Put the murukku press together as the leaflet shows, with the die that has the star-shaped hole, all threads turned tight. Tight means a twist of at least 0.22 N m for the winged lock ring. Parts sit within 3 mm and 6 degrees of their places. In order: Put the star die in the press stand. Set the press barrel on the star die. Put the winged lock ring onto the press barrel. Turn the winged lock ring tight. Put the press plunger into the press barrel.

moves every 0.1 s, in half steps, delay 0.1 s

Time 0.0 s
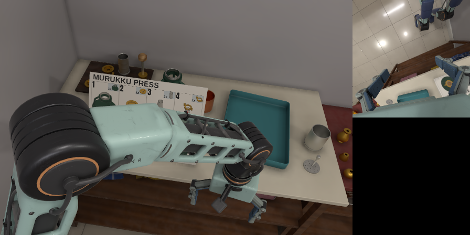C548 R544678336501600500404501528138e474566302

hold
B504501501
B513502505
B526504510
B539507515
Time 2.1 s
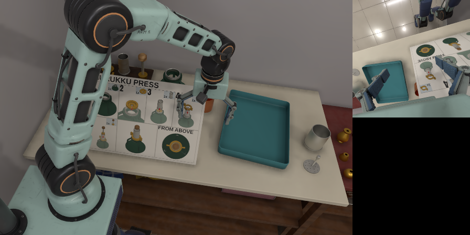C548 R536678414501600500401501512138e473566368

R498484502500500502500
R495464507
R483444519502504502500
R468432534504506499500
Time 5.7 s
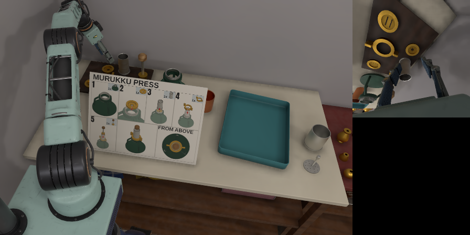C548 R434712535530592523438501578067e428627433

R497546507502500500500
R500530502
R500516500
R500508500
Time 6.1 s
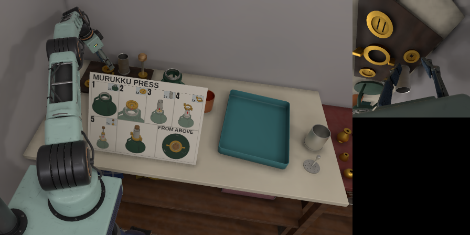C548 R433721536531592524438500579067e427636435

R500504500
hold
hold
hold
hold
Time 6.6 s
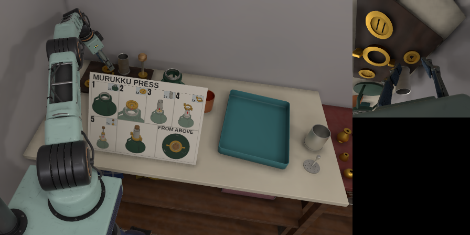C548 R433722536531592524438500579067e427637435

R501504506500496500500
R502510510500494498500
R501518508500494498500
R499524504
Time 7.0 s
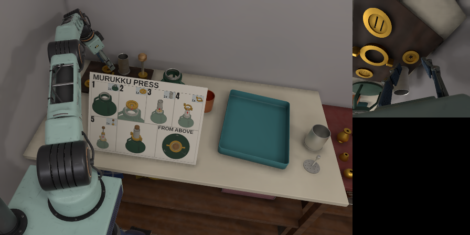C548 R433723537531592525436501577067e428639435

R500520502502498500500
R500516502
R500508502
R500506500
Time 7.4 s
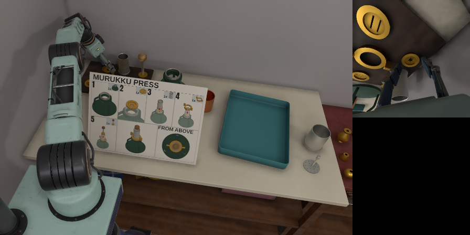C548 R433727538531592526435500576067e427641436

R500502500
hold
R500500500500500500482
hold
hold
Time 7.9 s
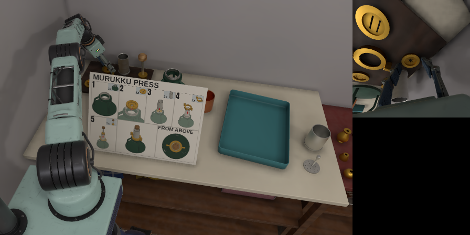C548 R433727538531592526435500576067e427642436

hold
hold
hold
R500500500500500500492
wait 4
R500486500
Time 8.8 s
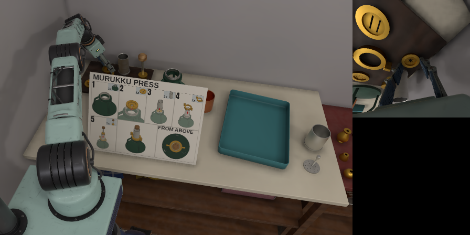C548 R433727538531592526435500576056e427642436

R500466500
R500438500
R504418497500498502500
R517408493500496502500
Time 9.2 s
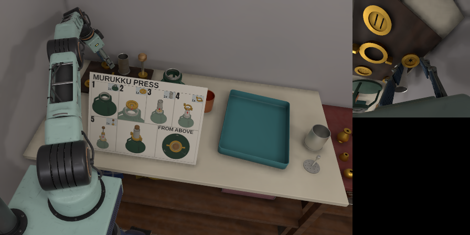C548 R433718538530592526435500576056e428637435

R534406486500492500500e530408484
R551416478498490500500
R566428473498486500500
R578442469498484500500
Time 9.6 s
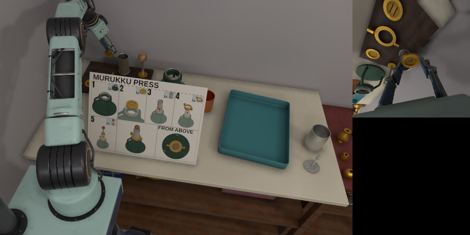C548 R442699534528592528430500571056e433617431

R583450466500482500500
R589458465500482500500
R589466463498480500500
R589474463498480500500
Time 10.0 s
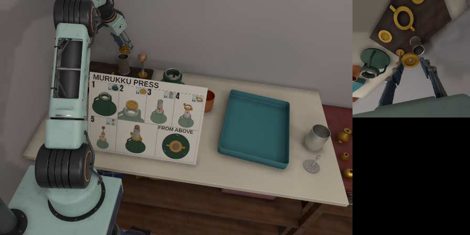C548 R460689526524592532420499560056e445599422

R593478462500480500500
R593482462500480500500
R595488462498480500500
R595492462498480500500
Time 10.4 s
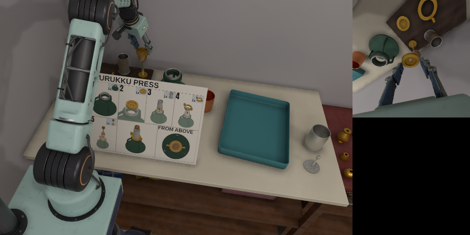C548 R480685518519592536412500547056e458589413

R595496462500480500500
R591502463500480502500
R589506465500480500500
R572512472500484500500
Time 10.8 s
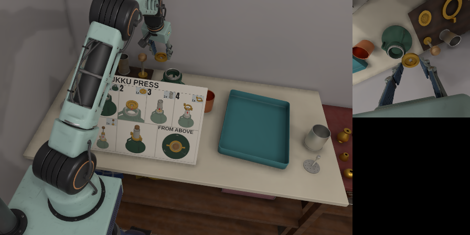C548 R500685510513592538405500533056e473586406

R553518478500488500500
R530520486
R513518494500498500500
R502512500
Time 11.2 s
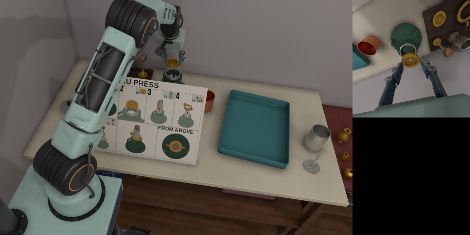C548 R510689506510592538403499525056e482587402

R502506500
hold
R500500500
hold
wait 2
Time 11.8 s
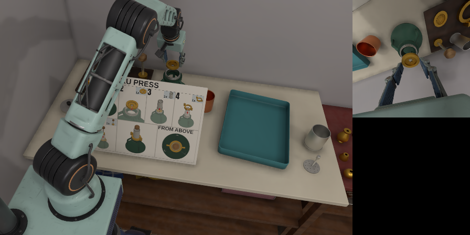C548 R511690506510592538403500525056e482588403

hold
R502514500
R504528501
R505542503
R502542502
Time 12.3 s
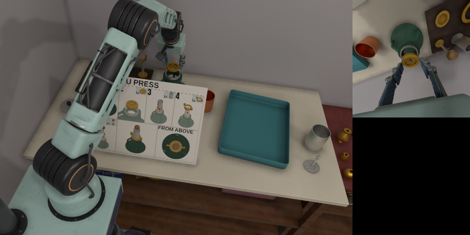C548 R511694506510592538403500525056e483589404

R502532500
R500520498
R500510498
R500506500500500500512
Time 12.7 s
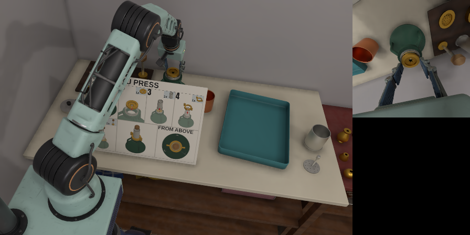C548 R511701506510592538403500525056e484592406

hold
hold
hold
hold
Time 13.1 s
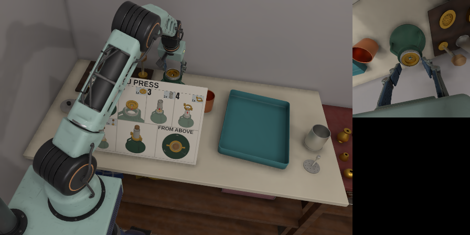C548 R511701506510592538403500525068e484593406

hold
R498486500
R494472503500498498500
R478462512498496498500
R455462523494496501500e485496505
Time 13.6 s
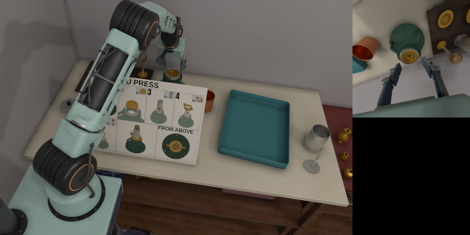C548 R511697506510592538403500524068e483592406

R433462535494494503500
R416464542492490501500
R405472546492488501500
R405480548492490501500
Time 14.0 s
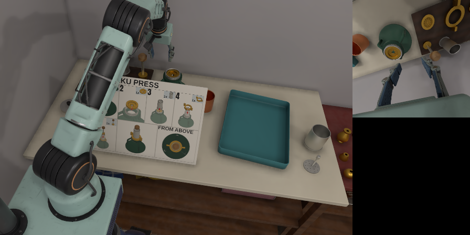C548 R495689514507594534402500519068e478592409

R406486550492490501500
R403492548492490501500
R403500548492490501500
R405510548492488501500
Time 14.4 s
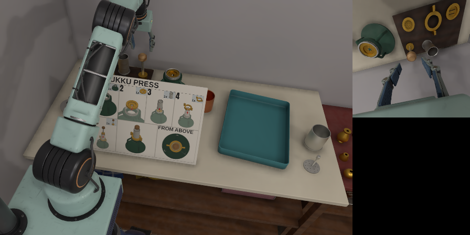C548 R474687525503596528401500512068e469599419

R411528545494490499500
R420544541494492499500
R440554529496494501500
R467558518498496500500
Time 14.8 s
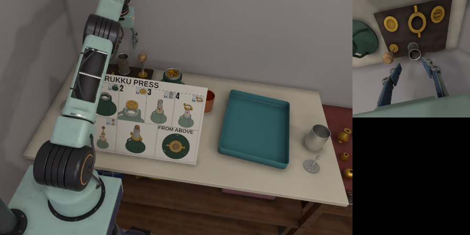C548 R456693535502597523400500505068e458615430

R489542508
R496528503
R498518500
R500510502
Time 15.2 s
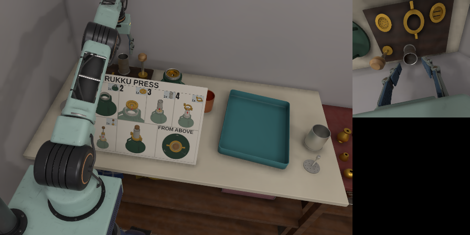C548 R453702536501598522400501503068e455623433

R500504502
hold
hold
hold
hold
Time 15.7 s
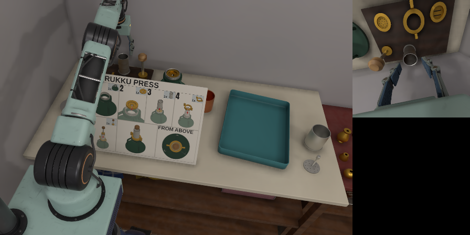C548 R453703536501597522400500504068e455624434

R502512500
R502526498500500502500
R502538500
R502538500
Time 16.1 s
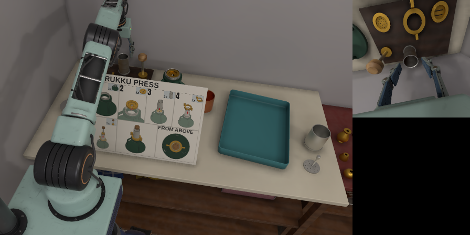C548 R453707536501597522400500503068e455624434

R500530500502500500500
R500520500
R500510500
R500506500
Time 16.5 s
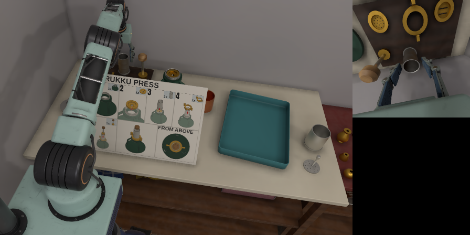C548 R453712536501597523400500503068e456626434

hold
R502502500500500500470
hold
R500500500
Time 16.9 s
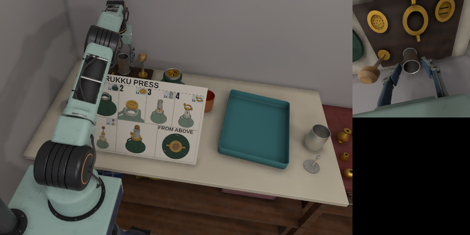C548 R453713536501597523400500503064e456626434

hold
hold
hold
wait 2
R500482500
